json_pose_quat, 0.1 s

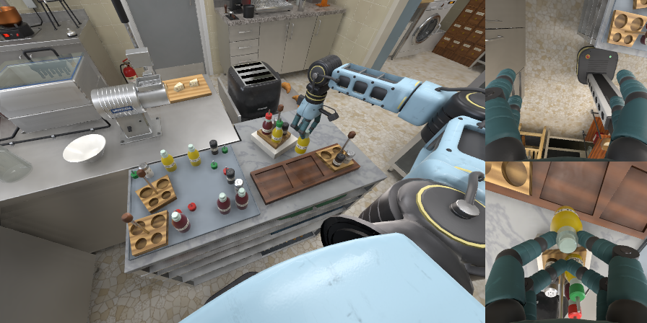R 436 -478 161, 0 1 -100, -18 98 1, 17, tips 19 -15 130, 19 18 131, -19 5 126, -19 -5 126. L 357 359 357, 0 0 -100, 0 -100 0, 112, tips 19 66 131, 19 -66 131, -19 -66 131, -19 66 131. Base. Head -30 52. Camera 118 -38 614, 53 -31 -79, -50 -87 0
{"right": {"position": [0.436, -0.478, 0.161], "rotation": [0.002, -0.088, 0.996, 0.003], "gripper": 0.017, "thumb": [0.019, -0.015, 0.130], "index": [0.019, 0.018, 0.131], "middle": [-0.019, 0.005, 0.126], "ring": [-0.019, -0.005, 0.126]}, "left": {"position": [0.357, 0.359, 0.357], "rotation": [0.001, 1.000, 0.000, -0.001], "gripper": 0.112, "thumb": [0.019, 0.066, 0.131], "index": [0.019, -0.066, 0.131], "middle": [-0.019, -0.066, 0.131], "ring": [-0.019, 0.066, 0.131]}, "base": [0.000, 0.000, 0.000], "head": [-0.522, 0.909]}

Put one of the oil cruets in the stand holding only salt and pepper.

{"right": {"position": [0.397, -0.548, 0.153], "rotation": [0.000, -0.088, 0.996, 0.000], "gripper": 0.002, "thumb": [0.019, 0.004, 0.121], "index": [0.019, -0.013, 0.114], "middle": [-0.019, -0.011, 0.116], "ring": [-0.019, 0.012, 0.116]}, "left": {"rotation": [0.000, 1.000, 0.000, -0.001]}, "head": [-0.521, 0.908]}
